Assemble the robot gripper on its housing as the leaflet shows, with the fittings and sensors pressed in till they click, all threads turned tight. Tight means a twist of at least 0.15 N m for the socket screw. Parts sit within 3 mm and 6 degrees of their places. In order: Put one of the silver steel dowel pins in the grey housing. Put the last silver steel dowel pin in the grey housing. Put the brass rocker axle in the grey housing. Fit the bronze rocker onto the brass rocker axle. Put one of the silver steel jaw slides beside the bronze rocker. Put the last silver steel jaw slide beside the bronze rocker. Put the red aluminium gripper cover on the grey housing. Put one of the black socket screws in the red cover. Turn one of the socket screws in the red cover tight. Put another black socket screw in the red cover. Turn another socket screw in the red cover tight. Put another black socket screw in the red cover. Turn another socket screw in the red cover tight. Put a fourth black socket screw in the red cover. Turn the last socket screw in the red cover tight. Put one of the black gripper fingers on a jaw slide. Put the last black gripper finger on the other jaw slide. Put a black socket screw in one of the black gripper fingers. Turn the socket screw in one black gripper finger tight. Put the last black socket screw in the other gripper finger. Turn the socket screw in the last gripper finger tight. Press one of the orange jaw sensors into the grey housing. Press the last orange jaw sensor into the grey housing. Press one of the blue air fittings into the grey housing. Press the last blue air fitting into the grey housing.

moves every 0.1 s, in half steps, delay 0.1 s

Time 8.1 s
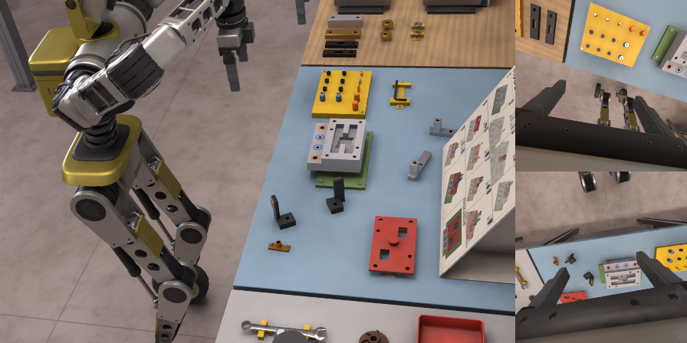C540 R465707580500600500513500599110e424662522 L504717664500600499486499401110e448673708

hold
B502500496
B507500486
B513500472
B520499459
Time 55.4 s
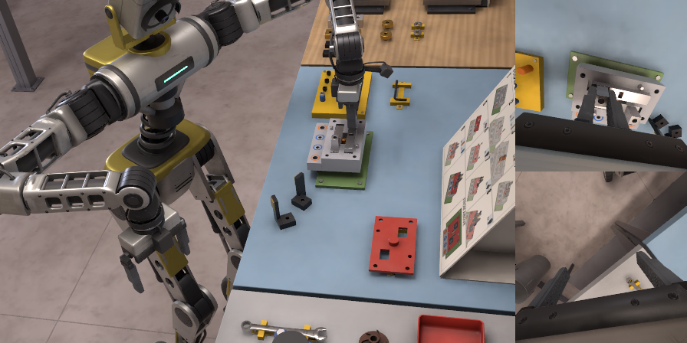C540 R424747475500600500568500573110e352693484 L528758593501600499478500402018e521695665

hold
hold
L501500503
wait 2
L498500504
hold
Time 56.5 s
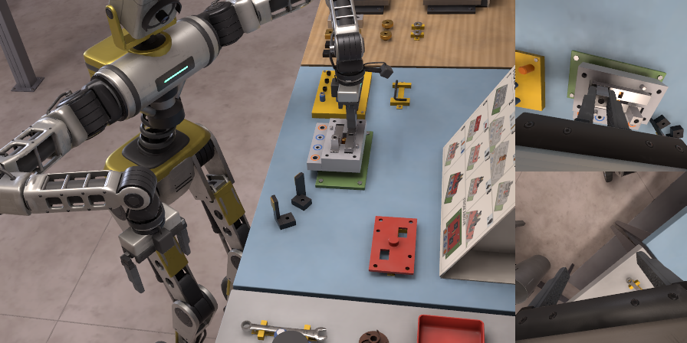C540 R424747475500600500568500573110e352693484 L527758593500600500478500402018e522695664

hold
L500500500
L502502501
L501502503
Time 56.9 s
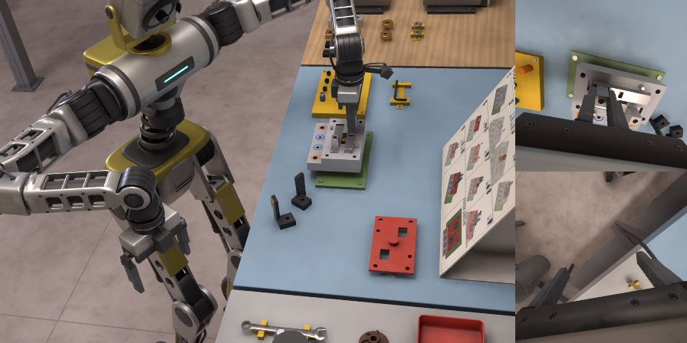C540 R424747475500600500568500573110e352693484 L527759593500600500478500403018e522695664

hold
L500500500
hold
hold
L500504500
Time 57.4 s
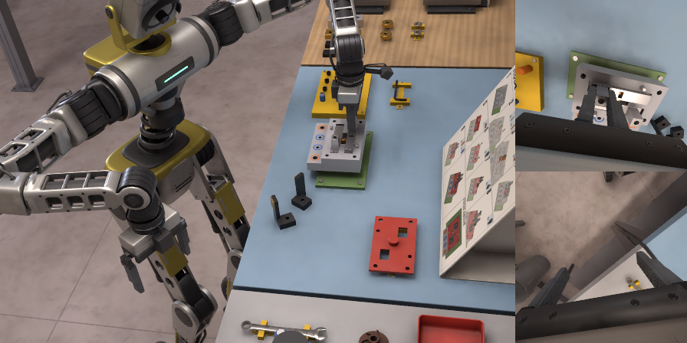C540 R424747475500600500568500573110e352693484 L527759593500600500478500402018e522695664

L500510500
L500508500
hold
hold
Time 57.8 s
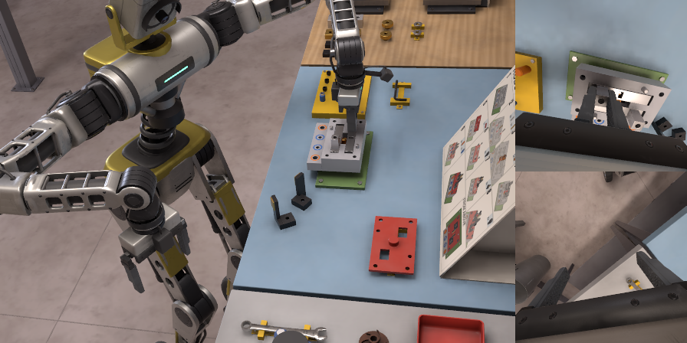C540 R424747475500600500568500573110e352693484 L527761593500600500478500402018e522696664

L500502500
L500504500
hold
L500502500500500500510
hold
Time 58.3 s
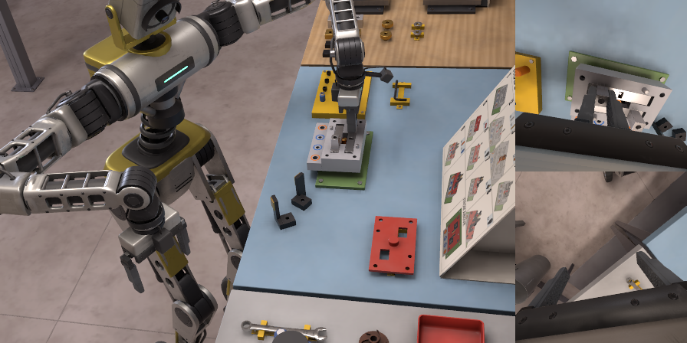C540 R424747475500600500568500573110e352693484 L527762593500600500478500402018e522696664

hold
hold
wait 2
R481500498500508500500 L500476500
R458500497500516500500 L504450500
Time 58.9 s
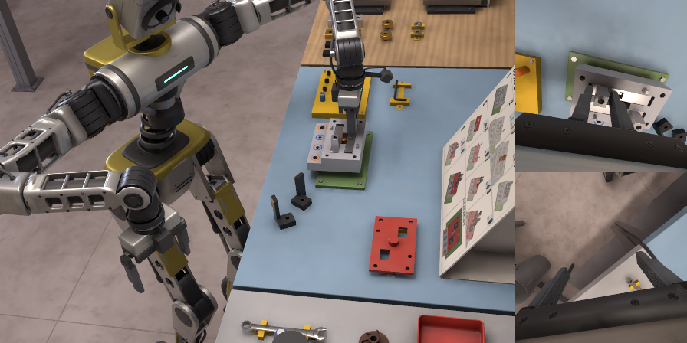C540 R423747475500600500569500573110e351694484 L527761593500600500478500402028e522696664

R426500494500526500500 L523428503
R401500492500534500500 L550424506
R386500492500538500500 L586452513e499484497
R380500491500540500500 L610488517e504490486
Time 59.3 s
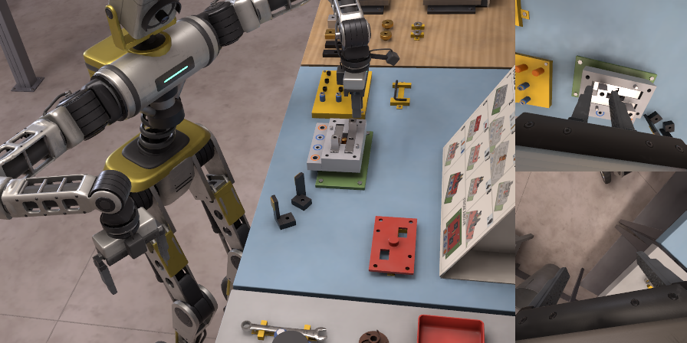C540 R406747473500600500582500557110e334704493 L535747594500600500478500403028e521692665

R378500490500542500500 L599504517
R378502490502542501500 L569504512
R375502491501542503500e444524578 L534502506
R376500490501542503500e445496581
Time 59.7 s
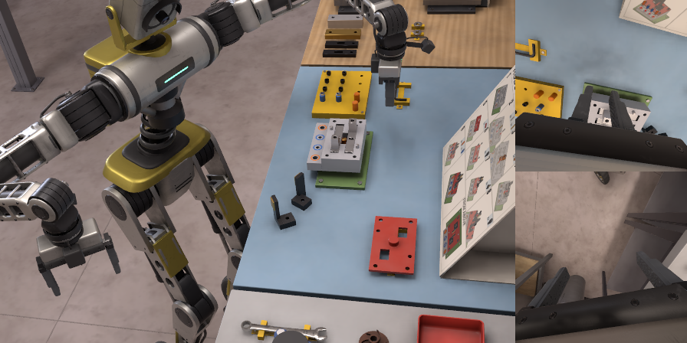C540 R380747472501600500596499529110e320715510 L553747597500600500478500402028e522692662

R380498491499540502500e453478578
R390500492499536502500e459470574
R416500492499528502500e472466555
R444498493499520502500e486474531
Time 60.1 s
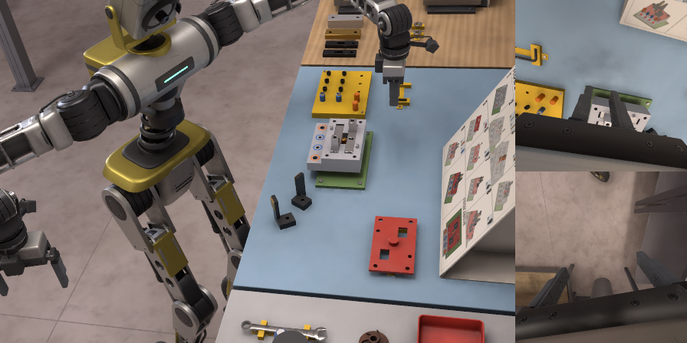C540 R355747470501600500600499501110e311710525 L554747597500600500478500403028e522692662

R471498496e493488517
Re498490504
hold
R502500501500500500500
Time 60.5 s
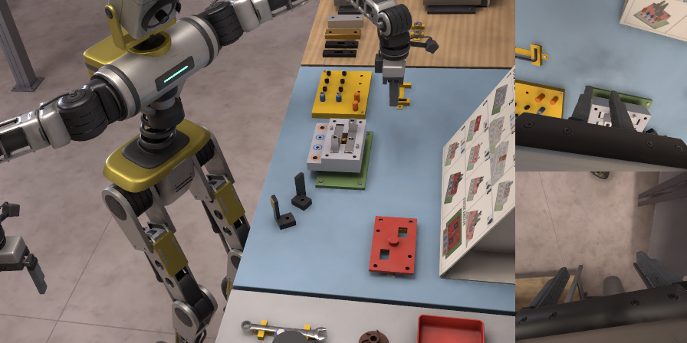C540 R350747469500600500600500494110e310708527 L554747597500600500478500403028e522692662

B500500501
R500500500 B500500508
B500500521
L501502503500498500500 B500500536
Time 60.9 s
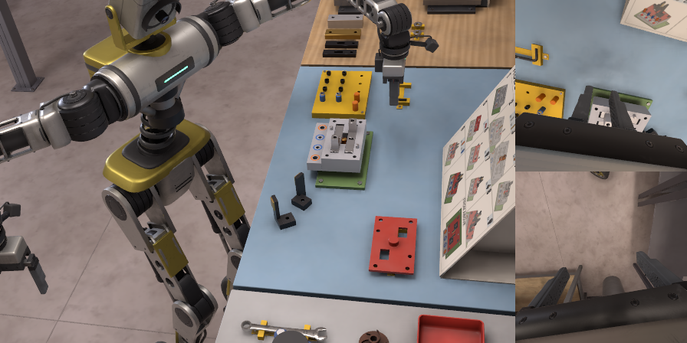C540 R352747468500600500600500496110e312708525 L554747600500600500479500402028e520692665

R503500499 B500500550
B500500560
R503500499 B500500567
L499500502 B500500571
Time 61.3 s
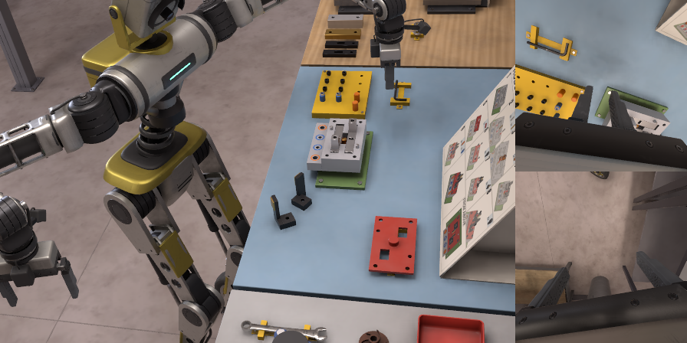C540 R374747461500600500599500512110e327708509 L552747623500600500496500400028e508692684

B500500572
B500500569
B500500563
B500500553
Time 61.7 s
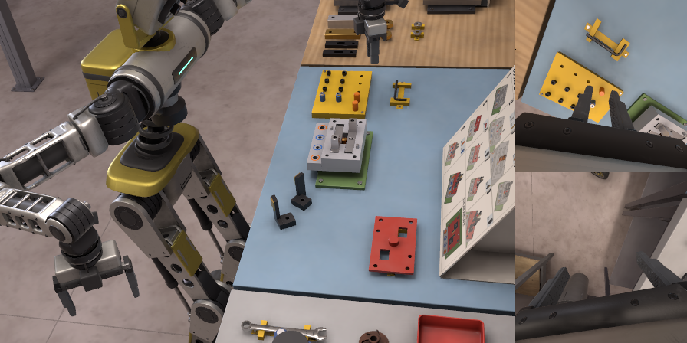C540 R405747457500600500595500532110e348707495 L545747653500600500517500401028e488692703

L501500498 B500500541
R497500501 B500500526
L501500498 B500500512
R496500498 L502498496
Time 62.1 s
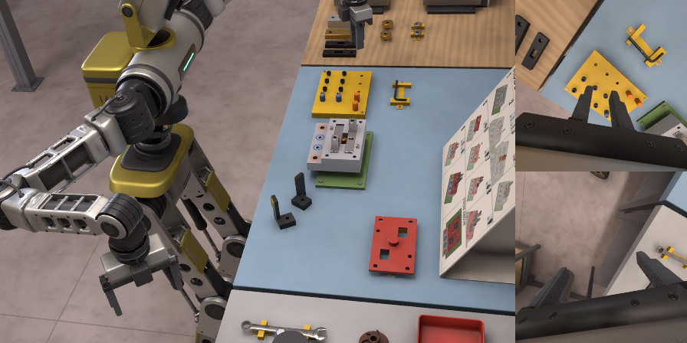C540 R420747458500600500591500542110e357707490 L538747668500600500527500404028e479692710

hold
hold
hold
R518502508500502500460e508490492 L495508496500476500500
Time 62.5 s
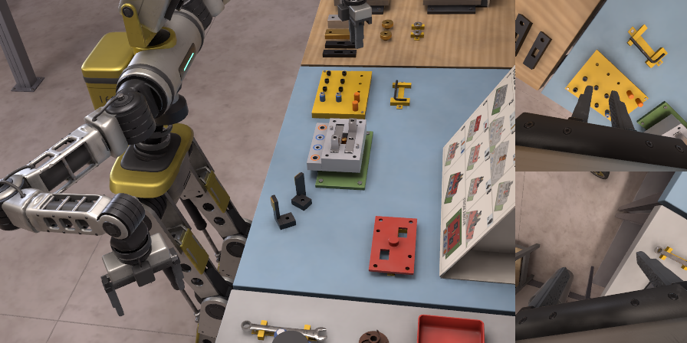C540 R420747458500600500591500542110e357707490 L539747667500600500527500404028e480692709

R540506518500506500460e519476482 L490514489500450500500
R569510528500512500460 L486522487500432500500
R591514537500514500465 L482526486500422500500
R605514544500516500500 L481526483500416500500
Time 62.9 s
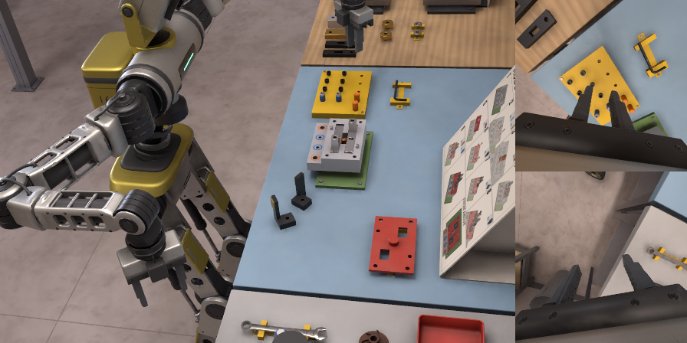C540 R431748462500600500593500537054e365704484 L536750665500600500562500422028e479693710

R611516546500518500500 L482526481500414500500
R613516547500518500500 L482526481500414500500e500500500
R613516547501518498500 L481526483501414498500e500498500
R611516546501518498500 L481524483501414498500
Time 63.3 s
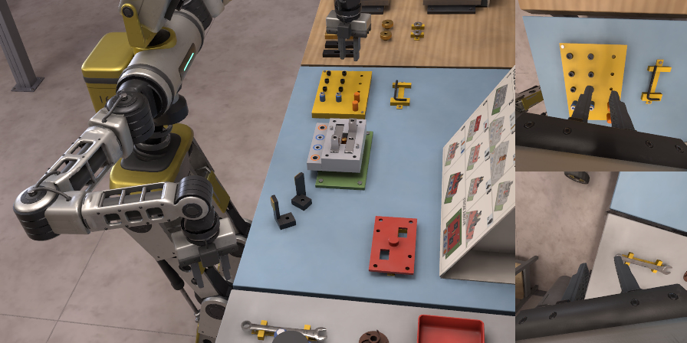C540 R455752472499600500597501525042e386703474 L532756661500600500597500474028e480694710

R611516546501518498500 L481526483498414499500
R613516547500518500500 L481526483498414499500
R613514547500518500500 L481528483500416500500
R611514546499518497500e615504506 L483538484500422500500
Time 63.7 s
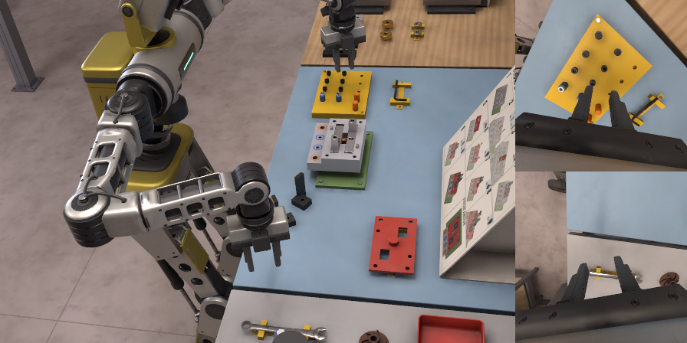C540 R479755482499600500599501511042e411704470 L528762658500600500593500537028e480695710

R611516546499518497500e613502516 L486546487500434500500
R613514547501518498500e614502528 L492538492500460500500e507504494
R613514545500516500500 L497526497500484500500
R612516544498516499500 L500512500
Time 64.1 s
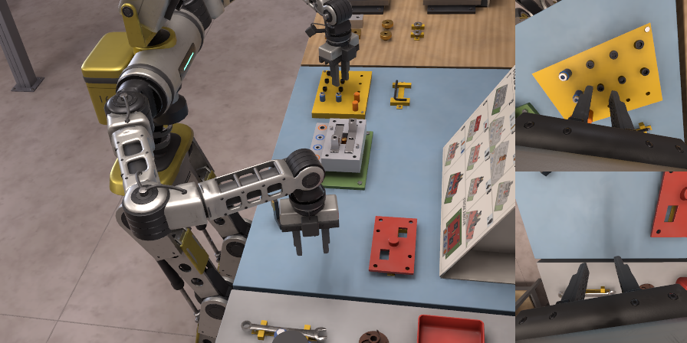C540 R503759493499600500600501498042e437705476 L526770655500600500572500570028e481697709

R611516546499518497500
R613514545501518498500
R610516543501518498500
R593526538499514497500
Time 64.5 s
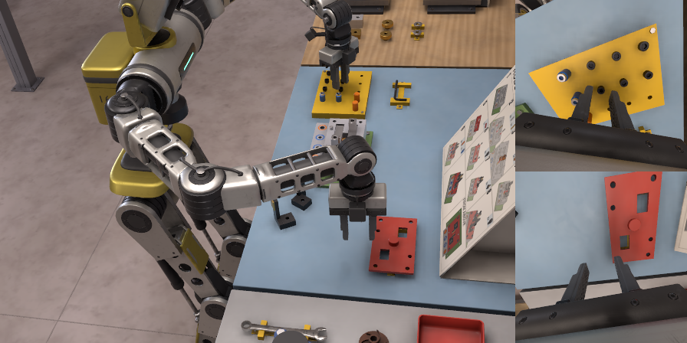C540 R527762503499600501599501485042e459707491 L525771655500600500571500570028e481697709

R569534526499510497500
R539534510498506499500
R514526502
R502514496
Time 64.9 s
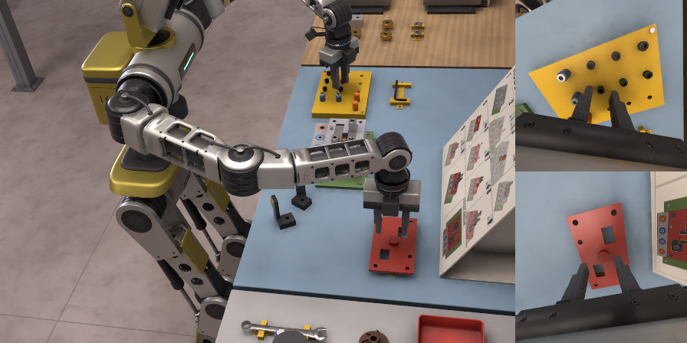C540 R540769508499600500597501478042e468710502 L526771655500600500571500570028e481697709

hold
hold
R500500500
R500502500
R502512501
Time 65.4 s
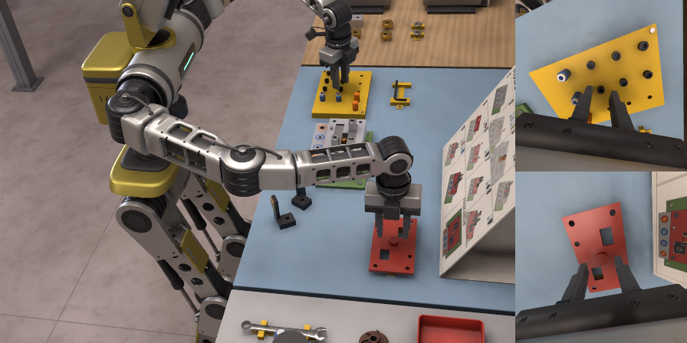C540 R540770508500600500598500478042e468710502 L526771655500600500571500570028e481697709

R504522502500498500500
R504526502
R502526501
R500516500
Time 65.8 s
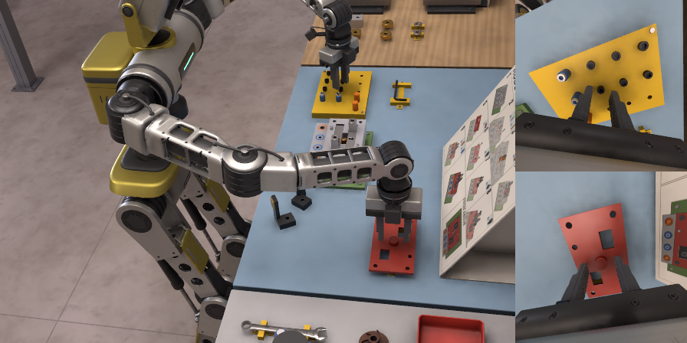C540 R541774508500600500598500479042e469712504 L526771655500600500571500570028e481697709

hold
hold
R500500500500500500460
R500500500500500500460
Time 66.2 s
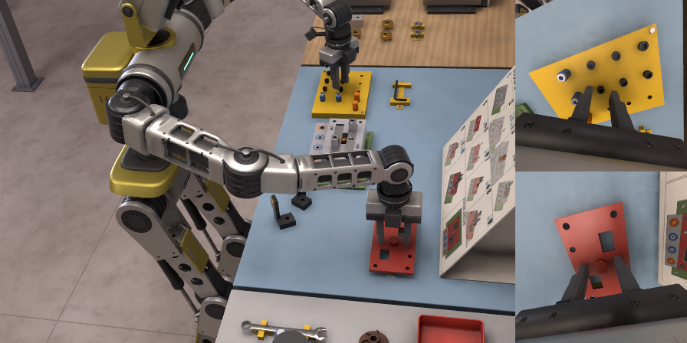C540 R540776508500600500598500479042e469713504 L525771655500600500571500570028e481697709

R500500500500500500472
hold
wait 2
R501482503
R498462510
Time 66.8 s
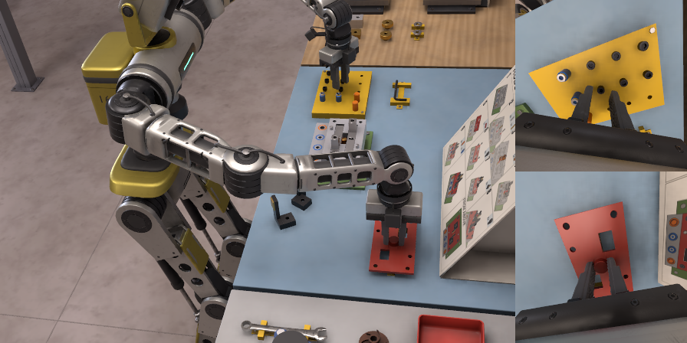C540 R540776508500600500598500479021e469712504 L526771655500600500571500570028e481697709

R492446538
R482440571
R476442594
R474448604
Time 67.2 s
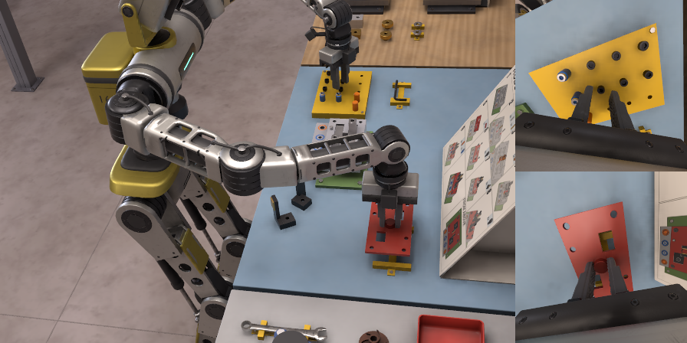C540 R538764518500600499598500479021e468707501 L526771655500600500571500570028e481697709

R473452608502500501500
R472454610
R473456608
R474458611
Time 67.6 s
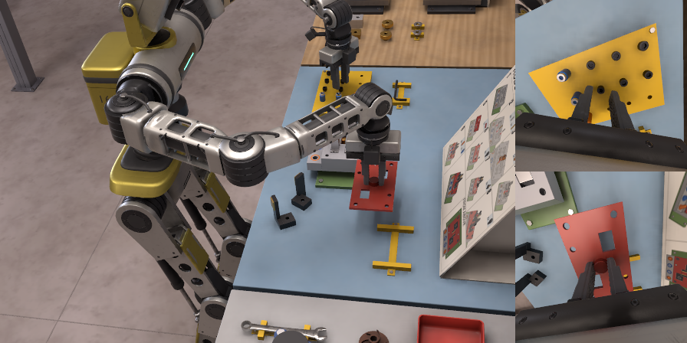C540 R532754542500600500598500479021e471703506 L526771655500600500571500570028e481697709

R473464613
R472472614
R471480616e524482556
R470488614
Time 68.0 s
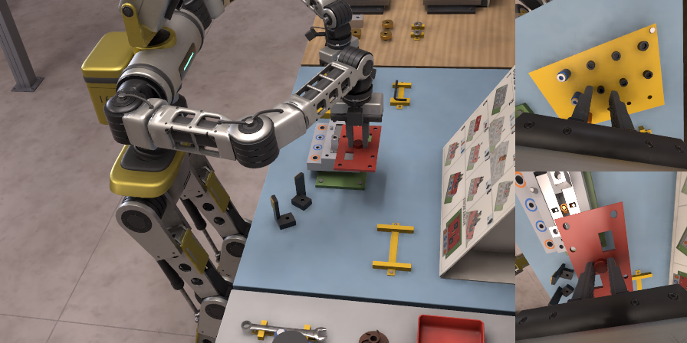C540 R526747566500600500598500479021e477700517 L526771655500600500571500570028e481697709

R476502596500502500500
R482514573
R491522540
R496522514
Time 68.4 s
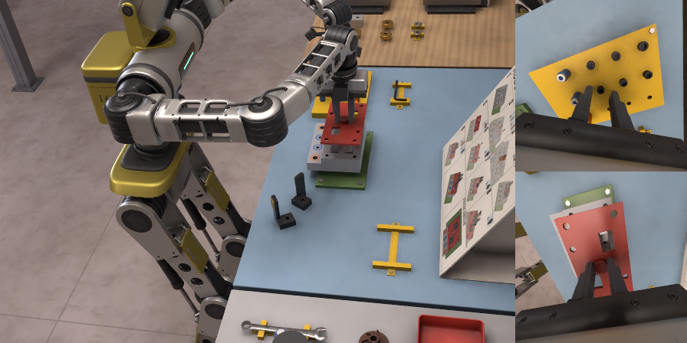C540 R521749585500600500598500478021e480700527 L526771655500600500571500570028e481697709

R499514502
hold
hold
R502504501
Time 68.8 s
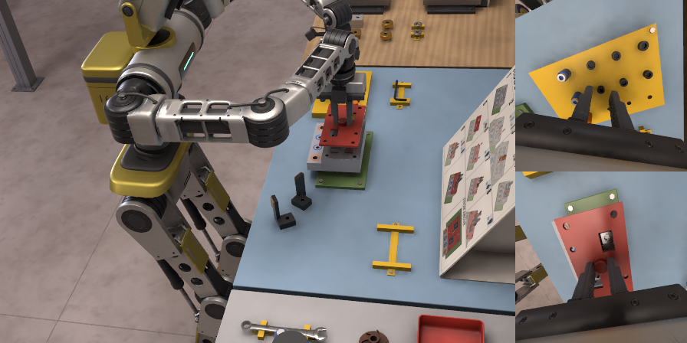C540 R521751586500600500597500478021e480701527 L526771655500600500571500570028e481697709

R504508502500498500500
R504512502
R502512501
hold
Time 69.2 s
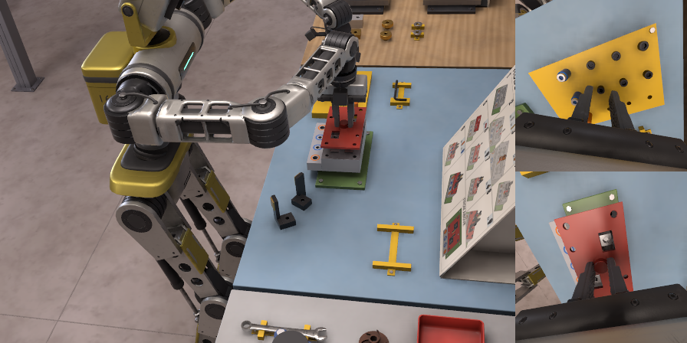C540 R522754586500600500598500478021e480702527 L526771655500600500571500570028e481697709

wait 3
R501500498
hold
hold
R502500501
hold
R501500503
R499500502
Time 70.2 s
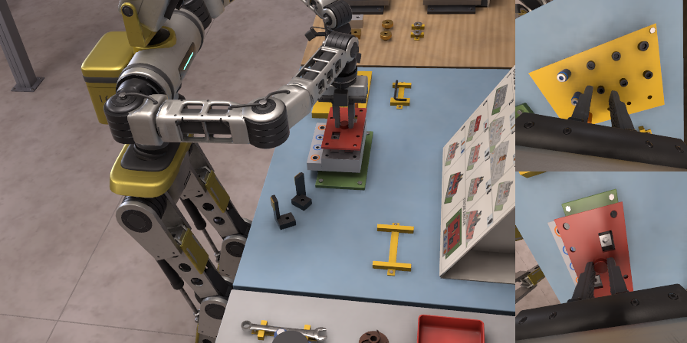C540 R522754586500600500598500479021e480702527 L525771655500600500571500570028e481697709

hold
R497500501
hold
R498500499
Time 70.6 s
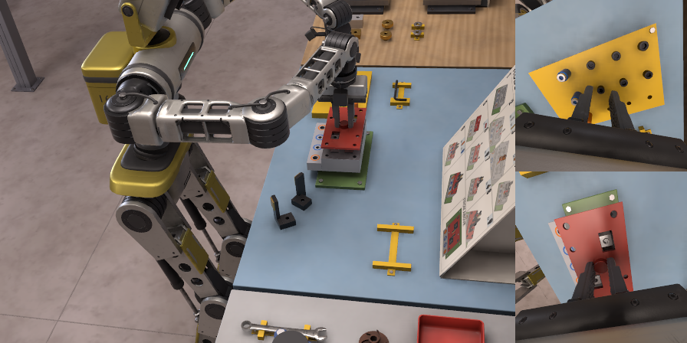C540 R522754586500600500598500479021e480702527 L526771655500600500571500570028e481697709

R499500497
R502498496
R503500499
R501500503
